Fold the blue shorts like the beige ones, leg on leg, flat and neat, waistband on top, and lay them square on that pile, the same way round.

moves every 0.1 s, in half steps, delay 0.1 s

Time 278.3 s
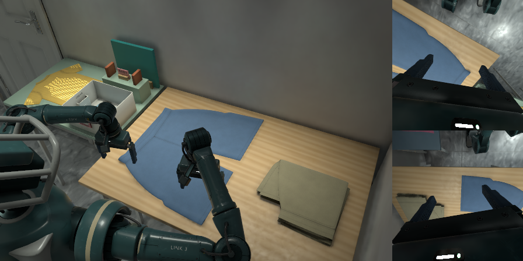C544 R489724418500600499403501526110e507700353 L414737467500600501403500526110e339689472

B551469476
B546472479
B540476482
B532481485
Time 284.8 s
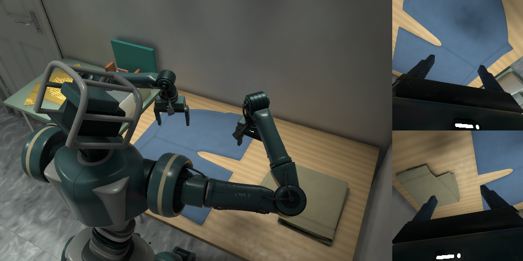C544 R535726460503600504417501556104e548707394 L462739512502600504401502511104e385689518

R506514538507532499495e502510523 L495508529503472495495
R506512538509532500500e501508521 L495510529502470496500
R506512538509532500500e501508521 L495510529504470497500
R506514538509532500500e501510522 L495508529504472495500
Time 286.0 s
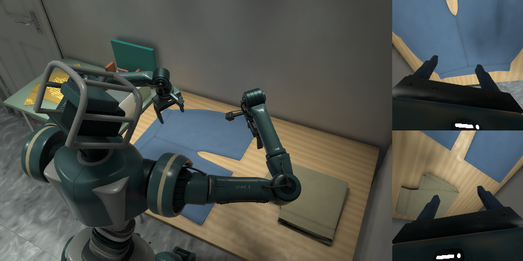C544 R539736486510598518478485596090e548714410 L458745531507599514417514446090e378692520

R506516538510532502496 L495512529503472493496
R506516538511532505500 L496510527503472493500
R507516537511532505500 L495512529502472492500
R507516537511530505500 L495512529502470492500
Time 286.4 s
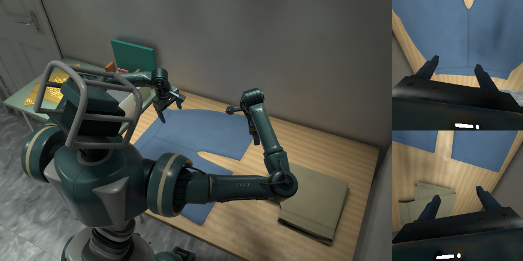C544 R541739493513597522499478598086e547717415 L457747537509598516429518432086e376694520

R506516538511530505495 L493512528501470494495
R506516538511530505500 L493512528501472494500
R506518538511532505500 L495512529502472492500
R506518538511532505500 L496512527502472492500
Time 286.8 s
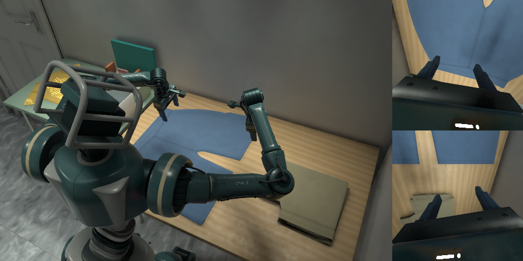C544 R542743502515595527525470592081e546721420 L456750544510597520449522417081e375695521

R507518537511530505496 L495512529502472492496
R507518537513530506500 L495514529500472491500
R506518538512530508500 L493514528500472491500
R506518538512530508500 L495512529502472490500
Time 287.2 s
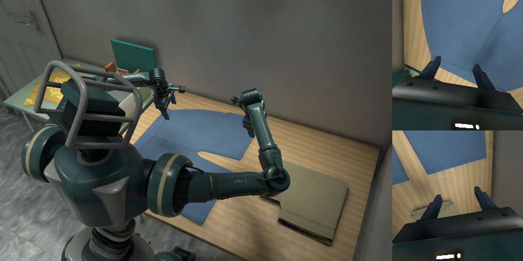C544 R544747510518593531547464581077e544724424 L455753550512597522469525408077e374697521

R506518538512530508496 L495512529502472490496
R506518538514530509500 L495514529500472491500
R506518538514528509497 L495516529500472491497
R507520537514528509500 L496516527501472489500
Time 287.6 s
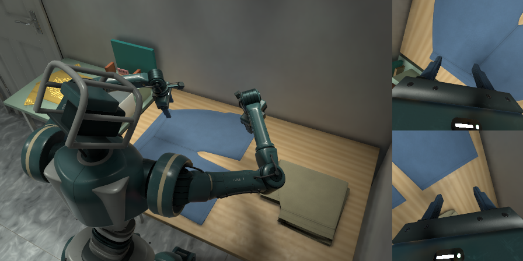C544 R545750519519592535566461565073e541727429 L454756556514596526491527404073e373700521

R507520537514530509500 L494514526501472489500
R506520538514530509500 L495514529499472488500
R506520538514528509496 L495516529499472488496
R507522537513528510500 L495516529501474489500
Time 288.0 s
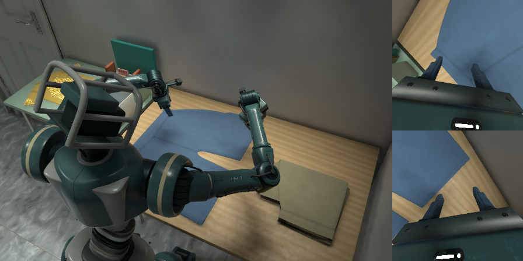C544 R547755527522589540580460545070e538730434 L453759562516594529514527405070e372702521

R507520537513528510500 L495516529500474491500
R506520538513528510500 L495516529499472488500
R506522538513528510496 L495516529499472488496
R506522538515528511500 L493516530499472488500
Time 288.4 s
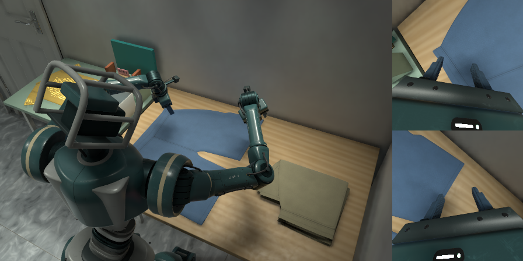C544 R548759535524587543590464523066e534733439 L452763568517593532535524409066e372705521

R504522537515528511497 L496518527499474488497
R507524537515528511500 L496518527499474488500
R506522538515528511500 L495518529500472487500
R506522538516526512500 L495518529500472487500
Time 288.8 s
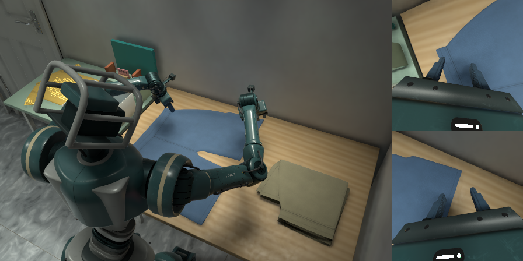C544 R550764543526584547596471500059e530736444 L450767574519592534554519418059e373708521

R506522538516526512496 L495518529500474487496
R507526537514526513500 L495518529499474488500
R504524537516526514500 L495520529497474488500
R504524537516526514500 L495518529498474486500
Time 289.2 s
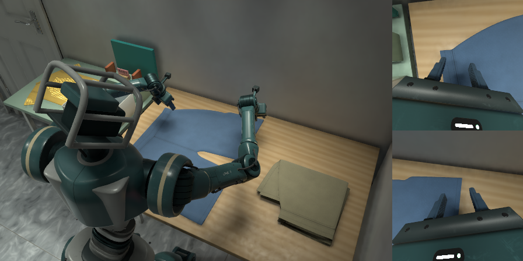C544 R551769551528581551596480480055e525737450 L449770580521590537569513429055e374711520

R506524538516526514495e480492528 L495518529500474487495
R506524538516526514500e483486527 L495520529500474487500
R505522536515524511500e483484527 L496518527498476486500
R503514521510514507500 L497510516500484491500
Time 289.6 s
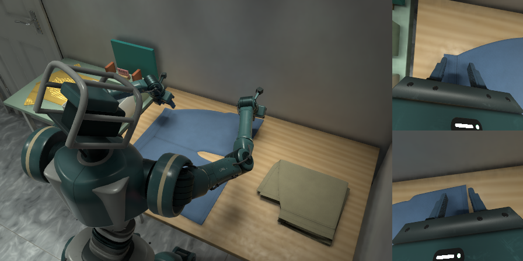C544 R553774560530578555591495458050e520736456 L448775587522589540584504446050e376715520

L497504505499494497500
L500500500
hold
R500502500 L500502500
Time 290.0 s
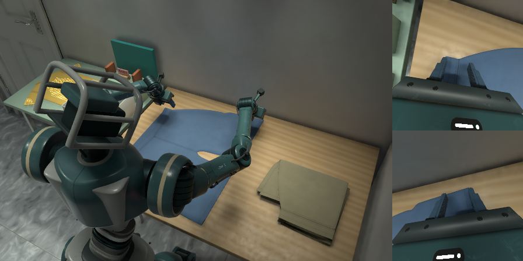C544 R553776563531576557588500452050e518735458 L448776589523588541588500452050e377716519

R501514503 L501512503
R502526505 L503524504
R503530508e493488514 L505530504
R502528510e488486516 L504528506
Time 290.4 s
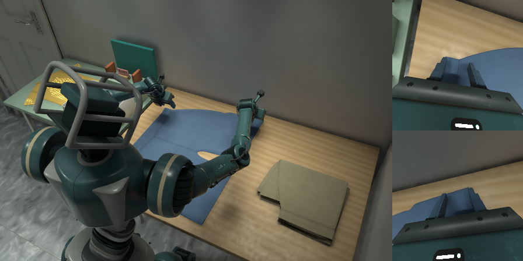C544 R553779563531576557588500452050e517735459 L448779589523588541588500452050e378717519

R505528509e482490520 L504528506
R503530508e477494520 L504528506
R503520504 L500520504
R500514500 L500510500
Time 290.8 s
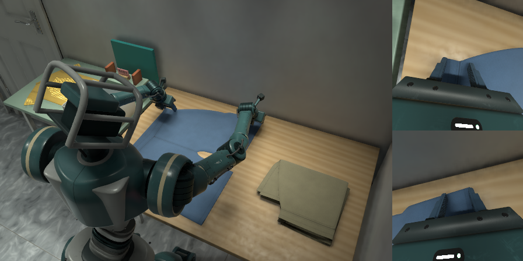C544 R554784565531576557588500452050e514732463 L449785590523588541588500452050e383720517

R501516498 L499508502
R499518497 L501508503
R499522497 L502508501
R501524498 L502510501
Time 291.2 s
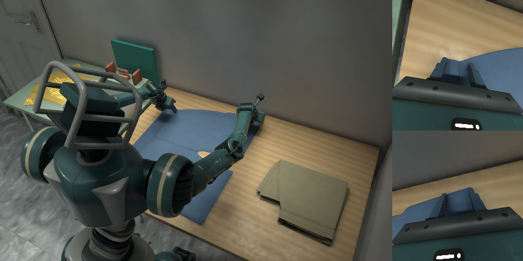C544 R554785566532576557588499452050e513732464 L449787590523588541588500452050e383721516

hold
hold
R497518496496500505496 L504510502500500500496
R496514498496500505490 L504510500500500500490
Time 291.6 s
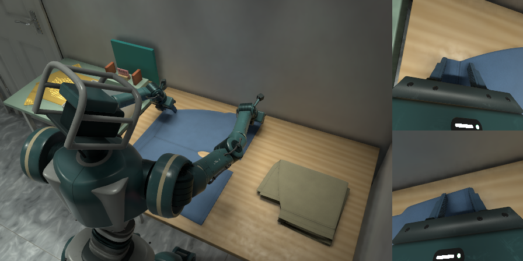C544 R554785566532575558588499452050e512732465 L449787590523588542588500452050e384721516

R494514499498500504500 L506510496
R493512501498500504495 L507510494498500499495
R493514501 L509510495
R493514501498500504495 L508510497497500501495
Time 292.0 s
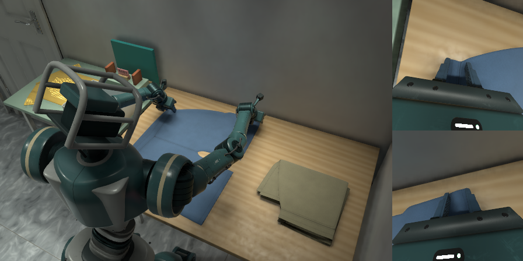C544 R554785566532576557588499452036e512732465 L449787590522588542588500452035e383721516

R493514501 L508510497
R493514501499500502494 L507510494498502499494
R490514502 L507510494
R493514501499500502495 L505510498498500499495
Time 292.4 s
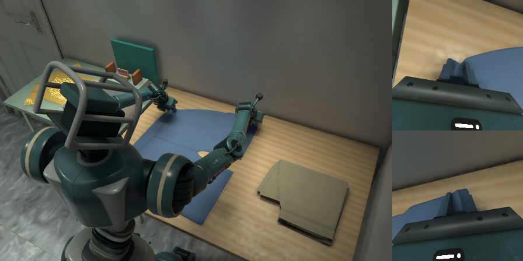C544 R553785567531576557588500452025e512732465 L451787589523588542588500452025e385721516

R493514501 L506510496
R493514501496500503495 L506510496497500501495
R490514502 L506510496
R493514501497500501494 L505510498499500502494
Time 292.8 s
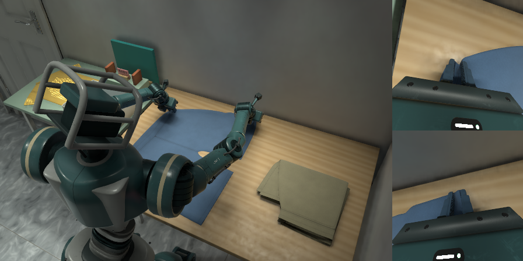C544 R552785567531576557588500452016e511732465 L452787589523588542588500452016e385721516

R493514501499500502500 L506510496
R493514501498500504496 L506510496498500499496
R493514501 L506510496498500499500
R493514501497500501495 L506510496498500499495
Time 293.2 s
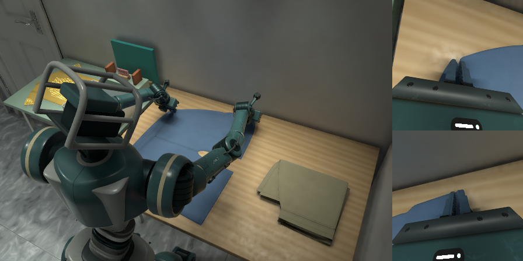C544 R551785568531576557588500452010e511732466 L452787588523588542588500452010e386721516

R493514501497500501495 L509510495497500501495
R493514501
L506510496
hold
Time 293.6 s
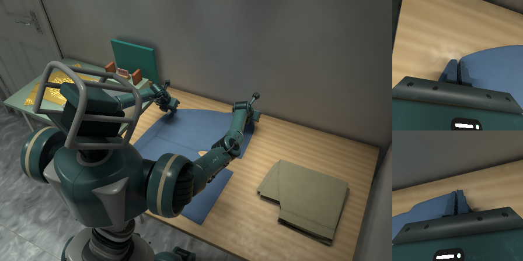C544 R550785568531576557588500452004e510731466 L453786588523588542588500452006e387721515

R498514499499500502490
hold
hold
R498498499496500503500 L504500497
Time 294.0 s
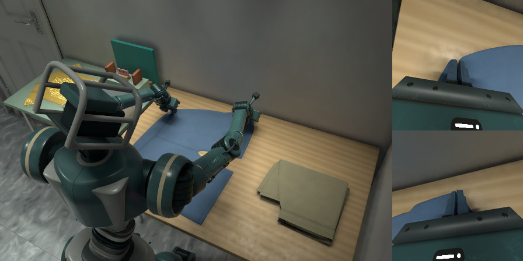C544 R549785568531576557588500452004e510732466 L454786588522588542588500452006e387721515

R496484498 L504490497
R498470499 L501482498
R499464497499500502500 L499476497
R499460497 L499476497498500499500
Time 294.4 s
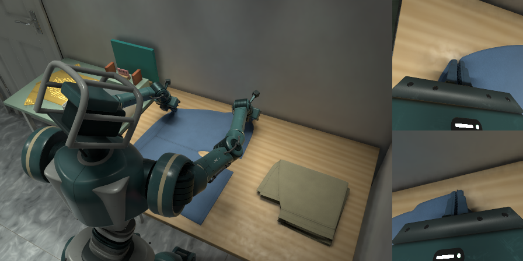C544 R549782568531577556588500452004e512731465 L454785587522589541588500452005e386720516

R498458495498498504500 L499476497
R497456492 L498474495498502499500
R495454491497498501500 L499472493498502499500
R494454490496494498500 L496472494499506502500
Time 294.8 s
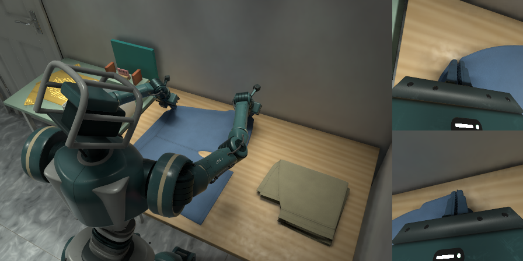C544 R548773567528578556588502453004e516730463 L454779587523589540588499452005e383717517

R494452489495490496500 L494470493500512504500
R492450485494486495500 L494470489502516505500
R491448482493482492500 L494470489504520506500
R489448481491480491500 L493470486503522508500
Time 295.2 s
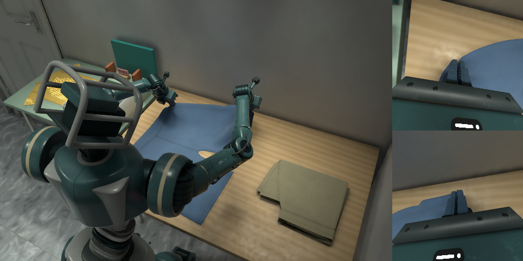C544 R547762564527579555591498459004e521728460 L453773585524589538584501445005e379714519

R489452477491482491500 L492470485503520508500
R485452475494482490500 L492472483503520508500
R486452473494480490500e518494484 L490472484503520508500
R485454471493480492500 L491472482501520507500
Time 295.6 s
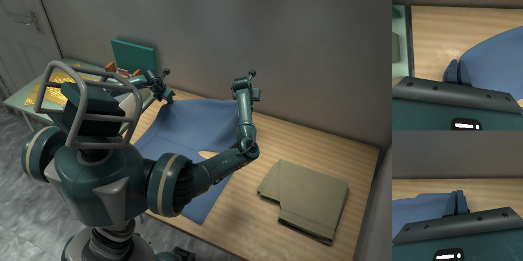C544 R544752559525581553595489472004e525725457 L451766582525590537574507433005e374711520

R483456470493482492500 L489474481501520507500
R482456467493482492500 L490474480504522506500
R480458466493480492500 L489476477504522506500
R479460464493480492500 L487476476503520508500
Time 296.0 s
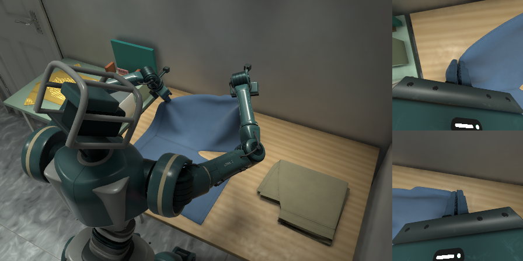C544 R540742553522582552597482487004e530723453 L449760578526590535562512423005e369707521

R480460462494480490500 L487476476503520508500
R479462461493480492500 L488478474503520508500
R478464458493482492500 L488480474504522506500
R477468456493482492500 L486480473504522506500
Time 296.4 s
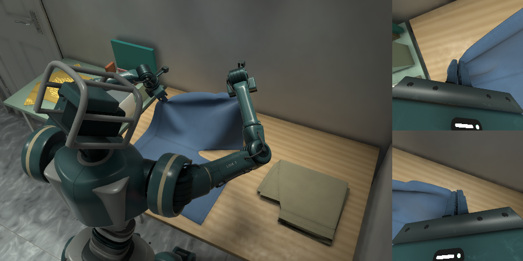C544 R536734546520583552597476500004e534720449 L447756573526591533551517415005e364704522

R475470455493480492500 L485480471502520505500
R475470455494480493500 L485482471502520505500
R476472453494480493500 L484484473504522506500
R474474452493480492500 L483486470504522506500
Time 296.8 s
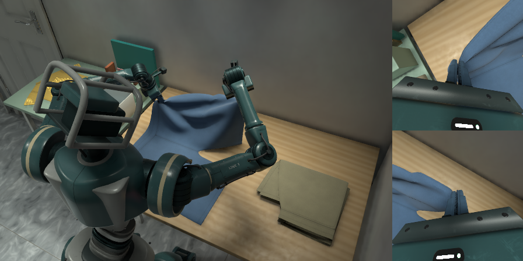C544 R530727535518585550594470517004e537718444 L444751567527591531534521408005e358702521

R474476452493480492500 L483486470504520506500
R473480450494480493500 L484488468504520506500
R473482450494480493500 L484490468503522508500
R472484447494480493500 L482492467503522508500
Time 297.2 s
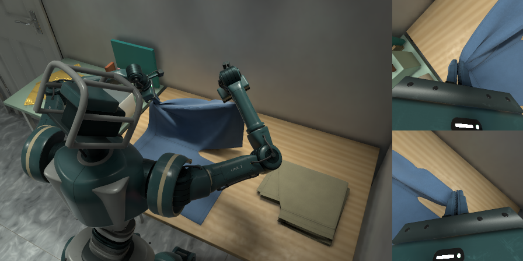C544 R524722524515586549588466532004e540716439 L440748560528591530519525405005e352700521

R471486449495480491500 L481492469502520505500
R472490447495478491500e514484471 L481494469503520504500e477488493
R472492447494478493500e514480469 L482494467504522506500
R471494444494480493500e511484472 L482496467504522506500
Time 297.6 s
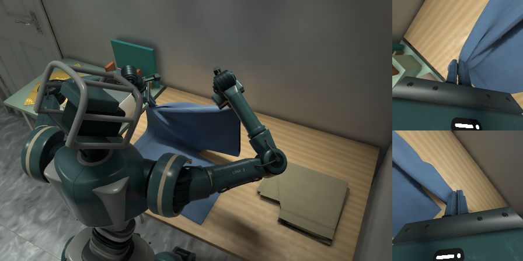C544 R518719513514587548580462546004e543714434 L436746553529592527502528404005e347699520

R470496446494480493500e513480468 L482498467504520506500
R470500446494480493500e515478463 L481502469505520504500
R472500447494480493500e510480469 L481502469505522504500
R477502456495482496500 L484500473503518504500
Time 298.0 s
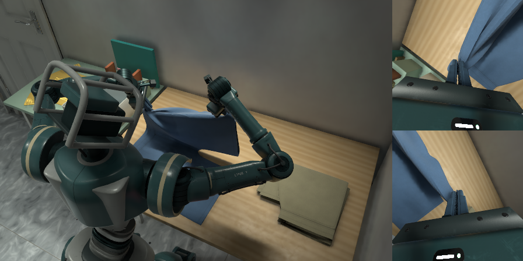C544 R512719502511588547570460559004e546710426 L433746546529592526486531406005e342698518

R481502465495486496500 L488502479502514505500
R487504472497490496500 L491504482500510504500
R491502478497492496500 L493502488501508503500
R493502488 L494500493
